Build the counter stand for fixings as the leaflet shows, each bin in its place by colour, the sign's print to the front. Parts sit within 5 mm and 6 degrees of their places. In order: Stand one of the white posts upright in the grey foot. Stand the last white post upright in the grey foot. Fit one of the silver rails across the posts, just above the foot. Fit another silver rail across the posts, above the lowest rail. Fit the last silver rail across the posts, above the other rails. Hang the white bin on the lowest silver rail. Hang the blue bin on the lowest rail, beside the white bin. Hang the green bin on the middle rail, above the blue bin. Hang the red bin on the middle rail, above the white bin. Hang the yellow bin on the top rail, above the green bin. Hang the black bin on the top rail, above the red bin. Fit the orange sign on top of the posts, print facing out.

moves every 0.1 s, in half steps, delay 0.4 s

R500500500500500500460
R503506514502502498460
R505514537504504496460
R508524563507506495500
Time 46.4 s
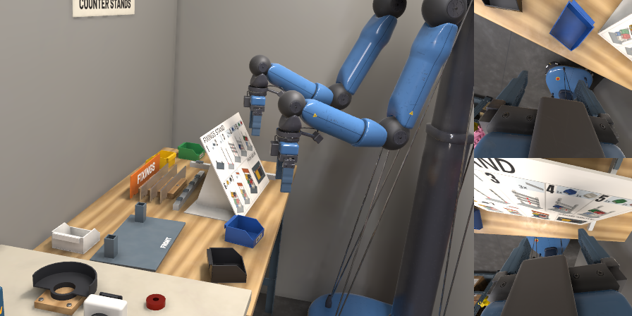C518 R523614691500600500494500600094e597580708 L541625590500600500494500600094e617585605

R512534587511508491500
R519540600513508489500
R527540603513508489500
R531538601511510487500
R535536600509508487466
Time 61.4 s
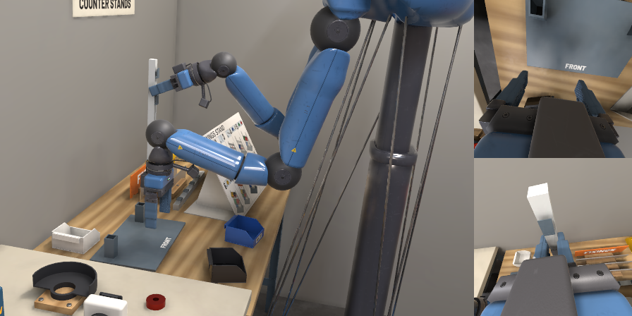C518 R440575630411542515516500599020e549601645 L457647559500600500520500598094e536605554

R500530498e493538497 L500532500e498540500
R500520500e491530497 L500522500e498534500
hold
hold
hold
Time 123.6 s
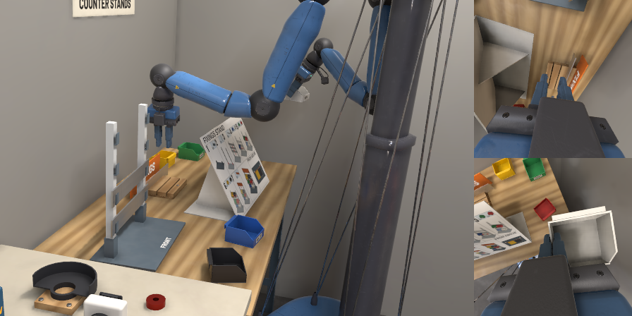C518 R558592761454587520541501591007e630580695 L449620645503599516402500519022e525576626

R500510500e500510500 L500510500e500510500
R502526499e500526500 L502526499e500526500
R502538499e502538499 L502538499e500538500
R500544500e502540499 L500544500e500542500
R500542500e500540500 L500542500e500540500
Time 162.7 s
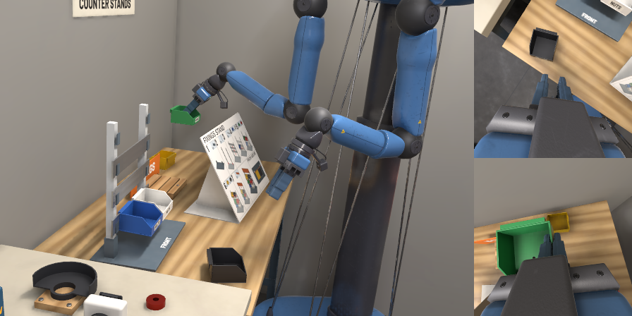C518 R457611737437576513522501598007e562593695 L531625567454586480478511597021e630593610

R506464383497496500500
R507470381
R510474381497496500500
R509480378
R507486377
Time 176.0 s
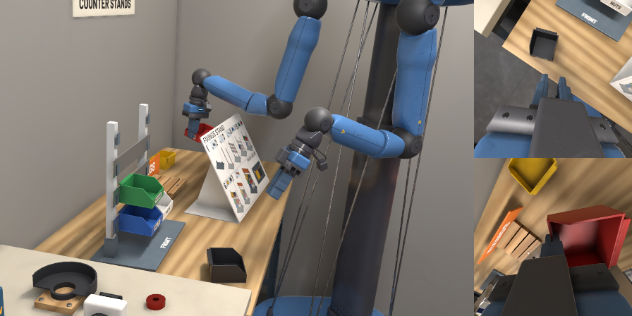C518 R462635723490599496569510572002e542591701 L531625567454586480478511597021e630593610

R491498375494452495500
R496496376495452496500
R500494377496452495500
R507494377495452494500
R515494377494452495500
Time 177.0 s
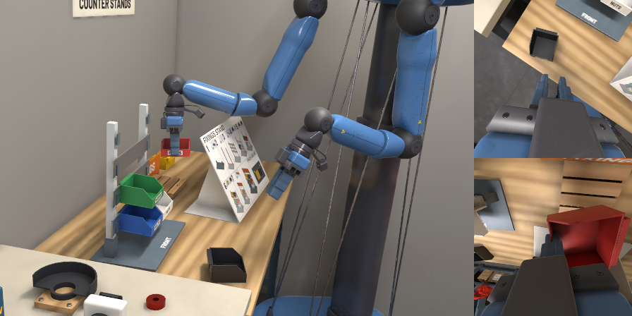C518 R458632655508599487486514598002e527586684 L531625567454586480478511597021e630593610

R557490393497446490500
R559490397499444492500
R539488402499442502500
R508486407497440515500
R474490417496442526500
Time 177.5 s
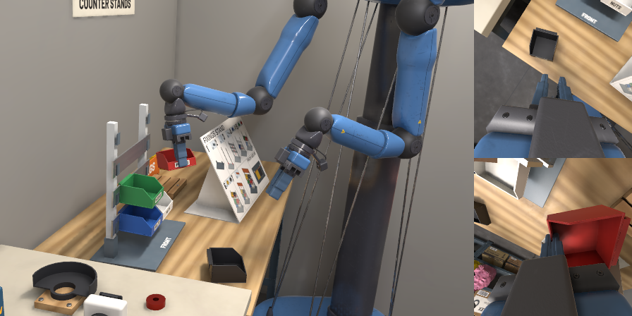C518 R467630625521597489446521582002e523582673 L531625567454586480478511597021e630593610

R452496426497446532500
R454498444498456530500
R466496465498470523500
R482498484499486512500
R495498496499496504500
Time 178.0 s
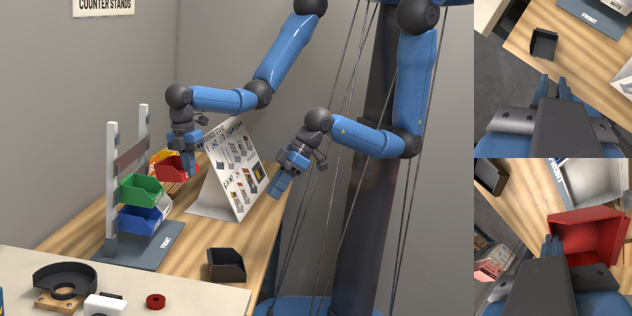C518 R473627599516599500410515540002e520573655 L531625567454586480478511597021e630593610

R499498502
hold
hold
hold
R488502499
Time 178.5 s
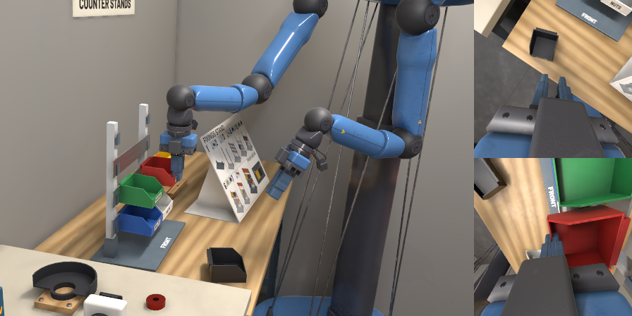C518 R466627590500600501401500516002e519569649 L531625567454586480478511597021e630593610

R478504499
R474502501
R474504501
R484510501
R497516500
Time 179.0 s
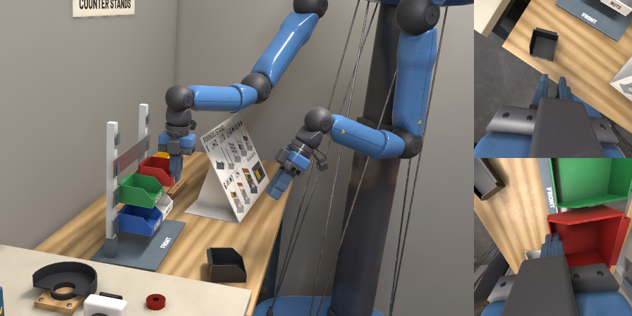C518 R463627590500600501401500516002e517567648 L531625567454586480478511597021e630593610

R500518500
R502518501
R502510501
hold
hold
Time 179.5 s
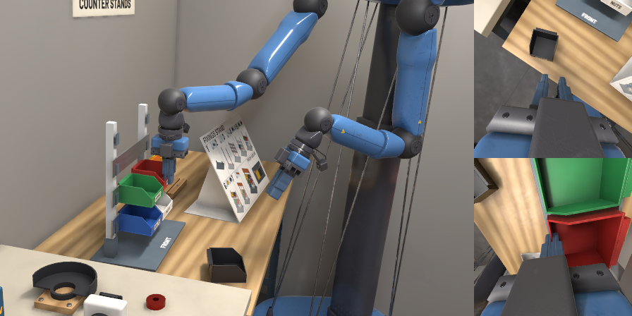C518 R460631590500600501401500516002e515565647 L531625567454586480478511597021e630593610

R500500500
R500500500501500498519 L501502496
L505510476498494503500
R500496500 L510520453494486508500
R500474500 L516534427492480511500
R500446500500502500526 L519542405489476515500
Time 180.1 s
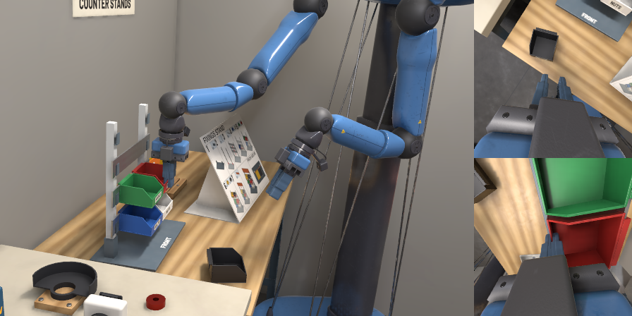C518 R460632590499600500401499516002e515565647 L531625567454586480478511597021e630593610

R503436502500504500500 L521544399488474516500
R506442505500506497500 L522542405488474516500
R511460515496520492500 L516532423491478513500
R517476527492536484500 L511520447493486510500
R526484543491548479500 L506510472496492505500
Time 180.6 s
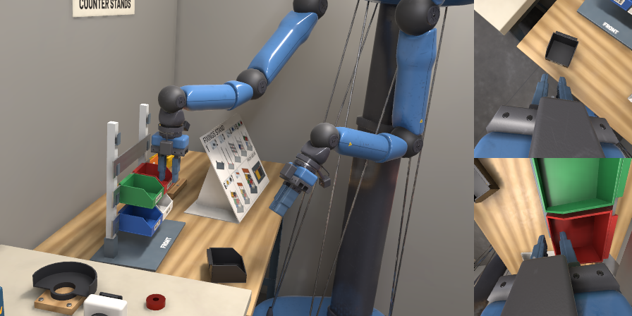C518 R460625590499600501401499517032e515565648 L535634548450580467462514591021e630592613

R529486558490554476500
R522510575495550476500
R508536587500540480500
R491550597503532485500
R477552604507528487500
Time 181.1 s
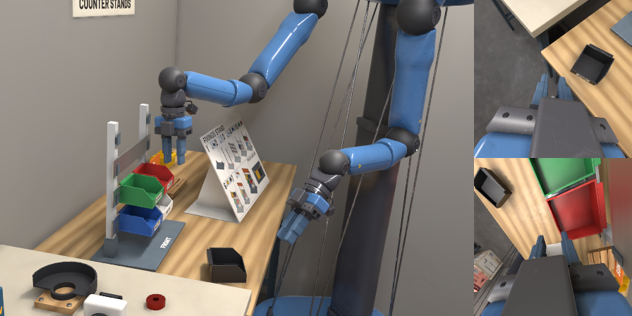C518 R465616597511599493412513546032e517572657 L538641533449573455448515584021e628593613

R457546604506528495500
R442538601506530502500
R431530598505530506500
R427526598505530511500
R427524600503530512500
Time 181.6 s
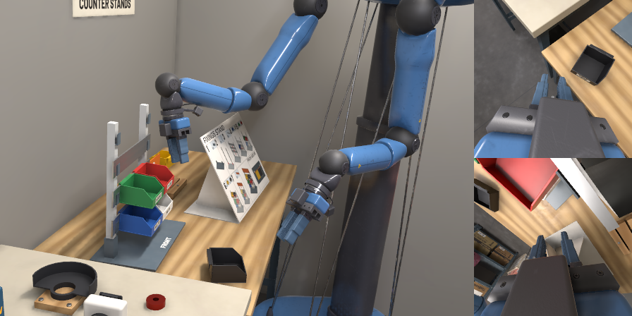C518 R463626623522597488437524573032e518579672 L538640533449573455448515584021e628593613

R432522604503530512500
R437520608505530514500
R441520608505530514500
R448520613505530514500
R456518616505530514500
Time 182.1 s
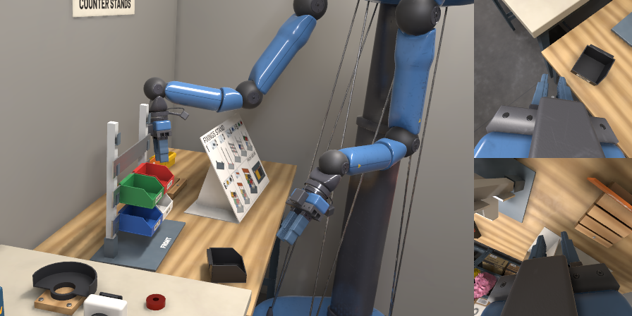C518 R444635651511598486459518590032e514579683 L538640533449573455448515584021e628593613

R462518618506528512500
R468518620506528512500
R475518623506528512500
R484518624507526510500
R493518623509526509500
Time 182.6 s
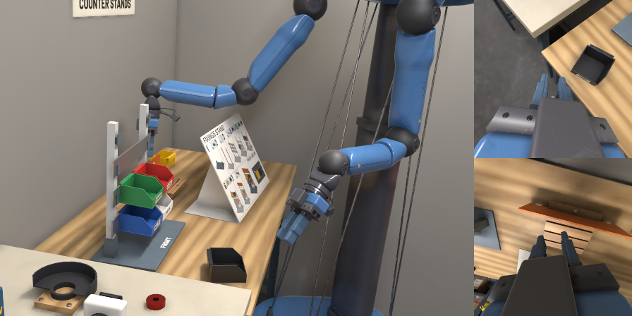C518 R430640680497599488483511598032e512579692 L538640533449573455448515584021e628593613

R501522622509526509500
R517528616507526507500
R530534605506524505500
R533534578504518501500
R528526550504512498500
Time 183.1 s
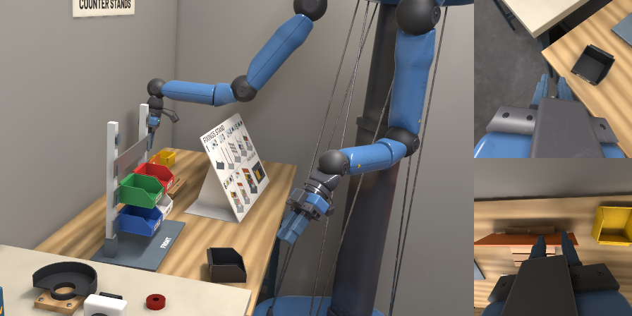C518 R424646717485599498511504599032e512578706 L538640533449573455448515584021e628593613

R517514525
hold
hold
hold
R498524499
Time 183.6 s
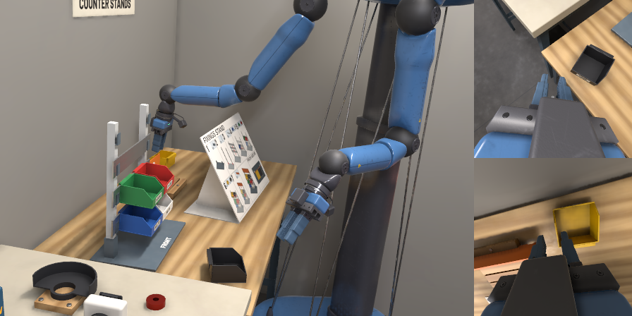C518 R432654739483599505528500596032e515580711 L538640533449573455448515584021e628593613

R496548499
R494552501
R494548501499498502490
R496538499
R498526499
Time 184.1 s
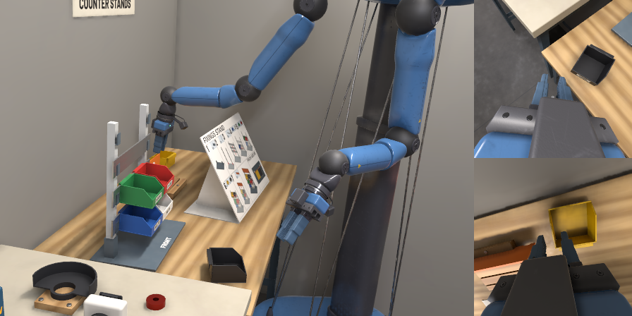C518 R432658739484599505527500596032e513578712 L538640533449573455448515584021e628593613

R500514500
hold
hold
R500498500500500500478
hold
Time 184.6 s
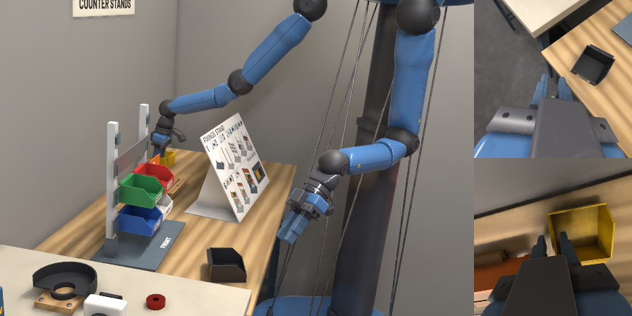C518 R430668739483598504527501596022e508574714 L538640533449573455448515584021e628593613

hold
hold
hold
R502486501
R502470501
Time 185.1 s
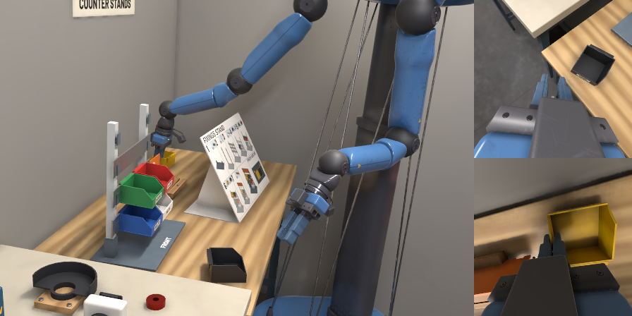C518 R430669740483598504527500596007e507574714 L538640533449573455448515584021e628593613

R500454500
R501442498
R500446500
R500460500
R500478500
hold
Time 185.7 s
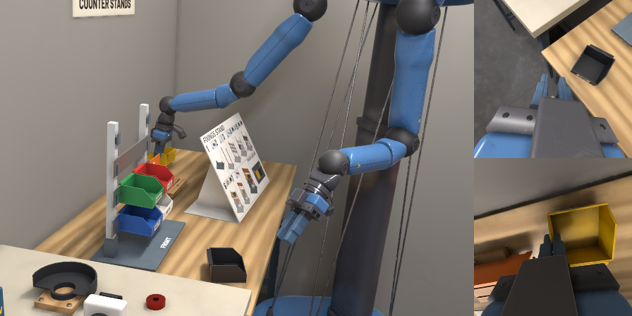C518 R430663740483598504527501596007e511577713 L538640533449573455448515584021e628593613

hold
R493478485502490497500
R490454466504478495500
R497442436501466491500
R507444411499456487500
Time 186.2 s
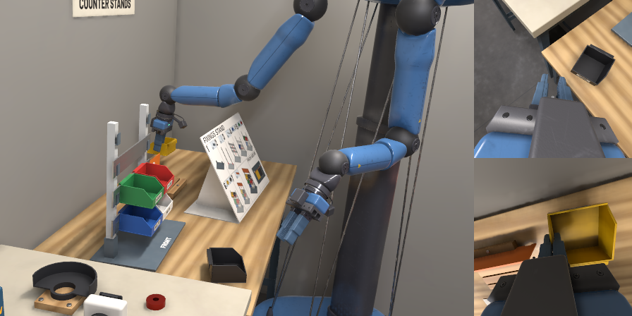C518 R431654739483598504527501596007e514579711 L538640533449573455448515584021e628593613

R512452395497448488500
R514462389491444491500
R515470390490444497500
R517474394490444500500
R521478396489444502500
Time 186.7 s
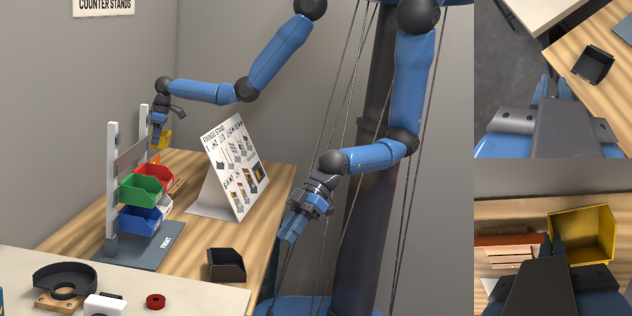C518 R430643726488599502502498600007e514580707 L538640533449573455447515584021e628593613

R527480398486444502500
R530480401488444503500
R535480404488442503500
R540480408486442505500
R543480410484444505500
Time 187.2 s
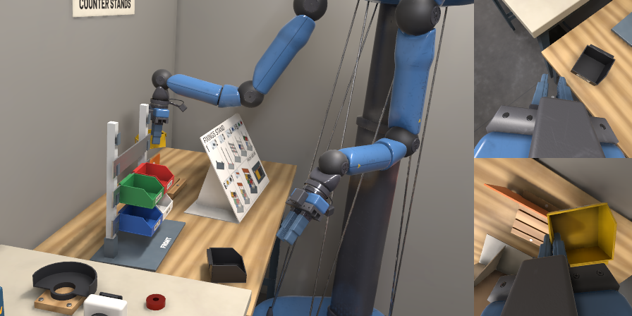C518 R434634697493599489451506587007e518583698 L538640533449573455447515584021e628593613

R548478414484444505500
R550474418484442505500
R551474419483444507500
R553472420481444509500
R555466421479444509500
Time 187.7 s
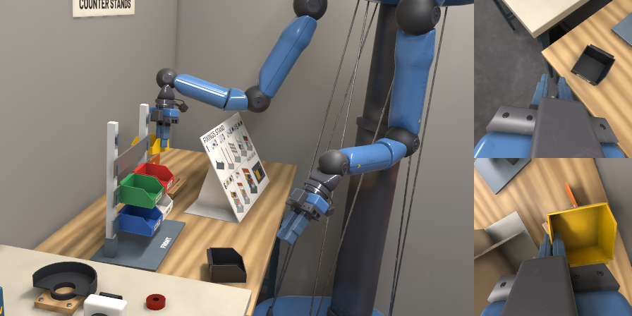C518 R446628668500596473410512542007e525586691 L538640533449573455447515584021e628593613

R551460419477448511500
R546452412475452514500
R542444407474458516500
R548444406476466512500
R560456407479474505500
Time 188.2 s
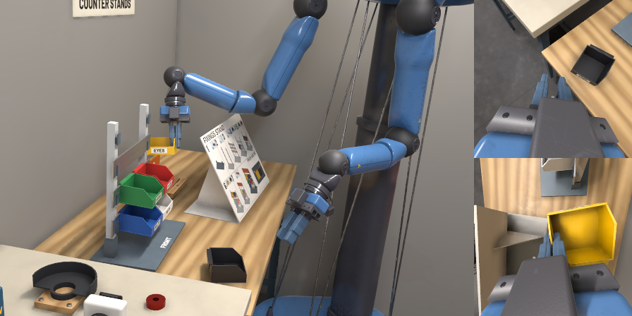C518 R459621647510591461401507492007e529587688 L538640533449573455447515584021e628593613

R579486421489478495500
R595512438498478489500
R588528453505474494500
R568532460508468503500
R534534456506464519500
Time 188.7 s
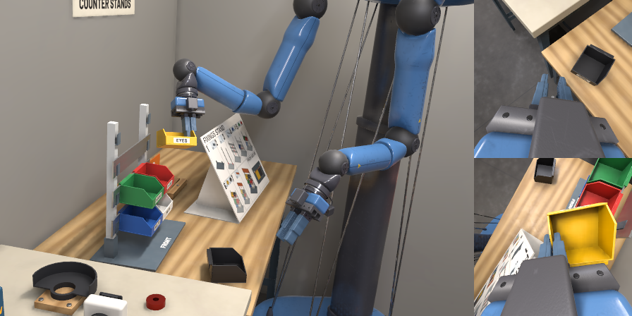C518 R473608622517583447411490456007e532588683 L538640533449573455447515584021e628593613

R510540448503460534500
R510564453505458534500
R518586461512458528500
R532600479516462522500
R544608494520466517500
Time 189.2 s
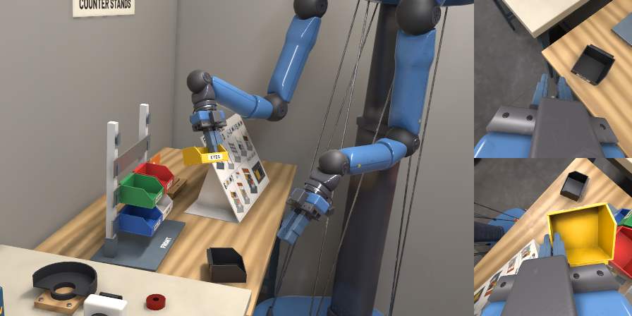C518 R493616606528586458430489429007e537588677 L538640533449573455447515584021e628593613

R550610509521468512500
R552604518522470511500
R544590522519474508500
R535576520514478505500
R521562512508488503500
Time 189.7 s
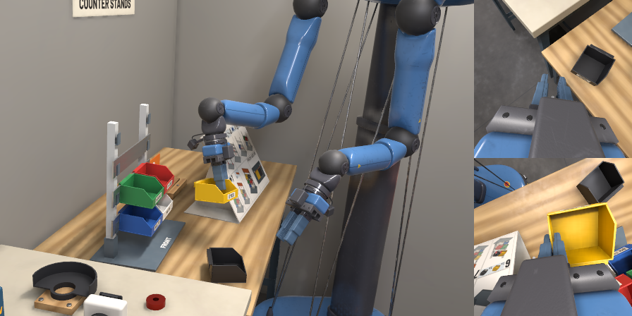C518 R502642599521596481465489407007e541588672 L538640533449573455447515584021e628593613

R506548505502496501500
R500534500
R500522500
R500510500
R500502500
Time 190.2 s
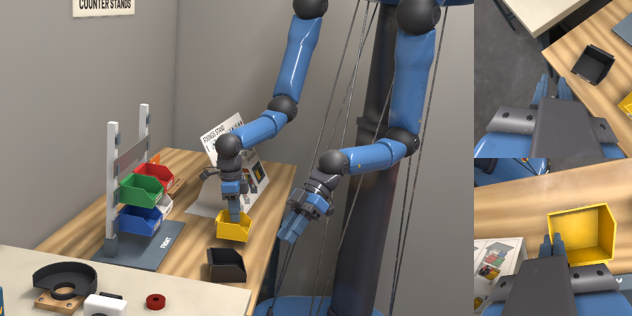C518 R511665603517599498484501401007e543588669 L538640533449573455448515584021e628593613

hold
hold
R500500500500500500517
hold
hold
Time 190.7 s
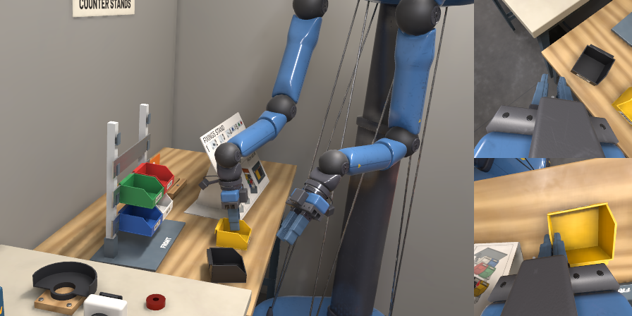C518 R511669603517598497484500401007e543587669 L538640533449573455448515584021e628593613

hold
hold
hold
R499486502
R497462500
R497444500500500503508
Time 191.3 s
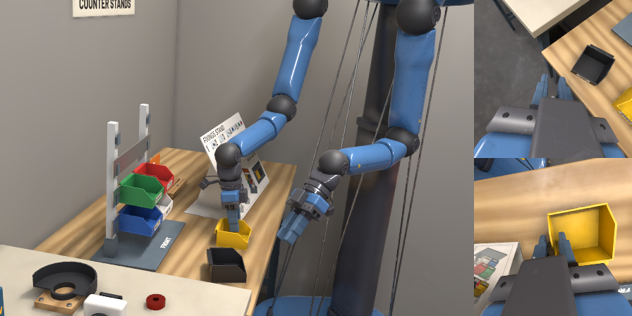C518 R511669603517598497484500401024e543587669 L538640533449573455448515584021e628593613

R497436500501500508500
R503448500504500518500
R514474498507500535500
R520490497507500542500
R517496497506500536500
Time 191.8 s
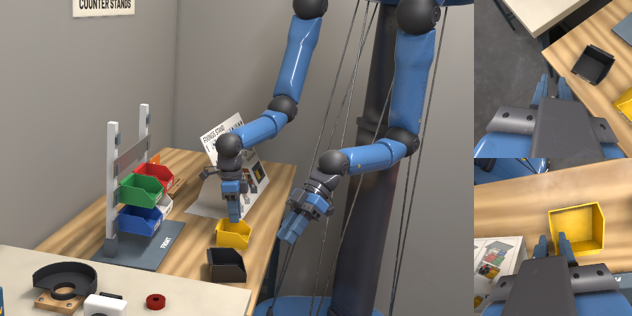C518 R510658603514599497484500401024e545588671 L538640533449573455448515584021e628593613

R510498497502500524500
hold
hold
R497500500500500500500
hold
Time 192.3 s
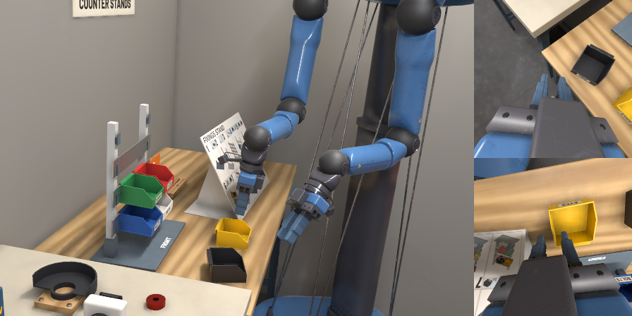C518 R514654603484599502484500401032e553591676 L538640533449573455447515584021e628593613

hold
R502518501502500501500
R499538502
R496546502
R494548501501500498490
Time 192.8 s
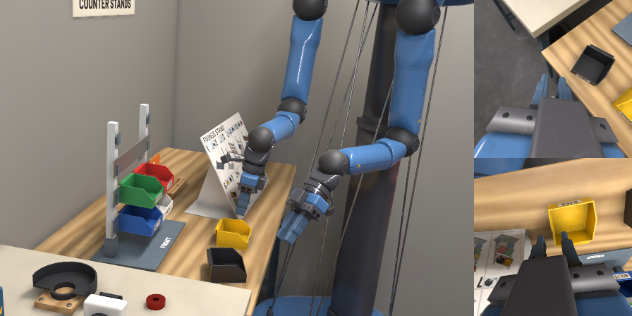C518 R513654603483598502484499401032e553591676 L538640533449573455448515584021e628593613

R494544501
R496534502
R499518502
hold
hold
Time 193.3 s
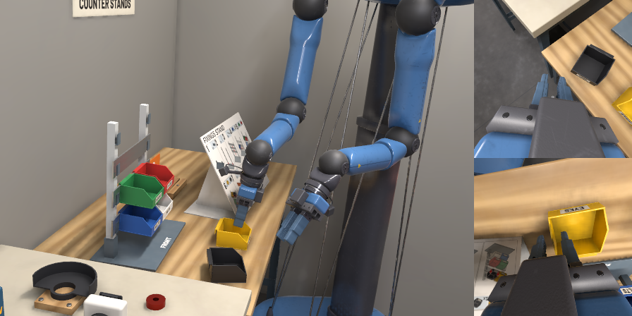C518 R513666603483598504484501401028e551590673 L538640533449573455448515584021e628593613

R502498501500500500478
hold
R500500500
hold
R500498500
